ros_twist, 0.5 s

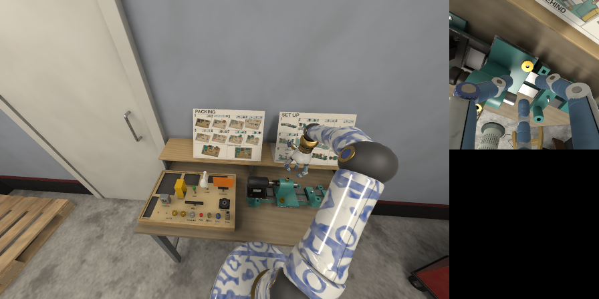R 566 -181 194, 0 0 -100, -3 -100 0, 36, tips 0 -26 147, 22 13 147, -23 13 147. Base. Head 4 42. Camera 23 157 812, 74 5 -67, 7 -100 0

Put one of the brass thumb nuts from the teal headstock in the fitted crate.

twist: {linear: {x: 0.003, y: -0.007, z: -0.109}, angular: {x: 0.01, y: -0.01, z: -0.05}}
gripper: {position: 0.036}
thumb: {thumb_x: 0.000, thumb_y: 0.000, thumb_z: 0.000}
index: {index_x: 0.000, index_y: 0.000, index_z: 0.000}
middle: {middle_x: 0.000, middle_y: 0.000, middle_z: 0.000}
cmd_vel: {linear: {x: 0.000, y: 0.000}, angular: {z: 0.000}}
head: {pan: 0.00, tilt: 0.00}
